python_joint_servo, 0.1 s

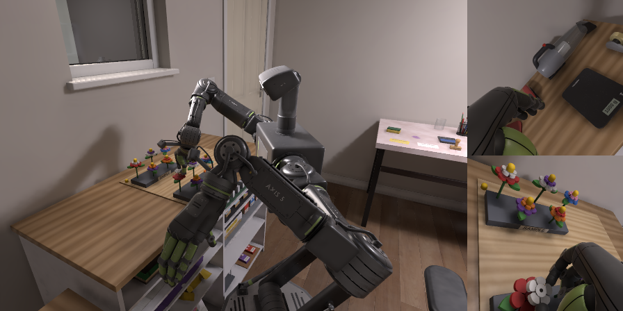R joints 124 23 -117 117 97 -100 155, 403 -153 119, 2 0 -100, 32 -95 1, 12, tips 17 28 106, 17 66 107, 6 44 66, -10 42 59, -21 41 54. L joints 83 93 -44 124 76 -107 62, 336 455 236, 0 0 -100, -77 -64 0, 96, tips 15 12 123, 21 -106 124, 4 -106 125, -13 -107 122, -28 -104 102. Torso joints 363. Base. Camera 297 882 637, -10 -91 -40, -99 10 1
right.servo_j([2.172, 0.399, -2.045, 2.043, 1.699, -1.743, 2.710])
right.gripper.move(0.012)
right.move_thumb(0.017, 0.028, 0.106)
right.move_index(0.017, 0.066, 0.107)
right.move_middle(0.006, 0.044, 0.066)
right.move_ring(-0.010, 0.042, 0.059)
right.move_little(-0.021, 0.041, 0.054)
left.servo_j([1.446, 1.624, -0.776, 2.169, 1.329, -1.875, 1.078])
left.gripper.move(0.096)
left.move_thumb(0.015, 0.012, 0.123)
left.move_index(0.021, -0.106, 0.124)
left.move_middle(0.004, -0.106, 0.125)
left.move_ring(-0.013, -0.107, 0.122)
left.move_little(-0.028, -0.104, 0.102)
torso.move(0.363)
base.move(0.000, 0.000, 0.000)

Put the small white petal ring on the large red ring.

right.servo_j([2.169, 0.400, -2.047, 2.046, 1.696, -1.741, 2.714])
right.gripper.move(0.009)
right.move_thumb(0.017, 0.029, 0.106)
right.move_index(0.018, 0.062, 0.106)
right.move_middle(0.006, 0.044, 0.067)
right.move_ring(-0.011, 0.042, 0.059)
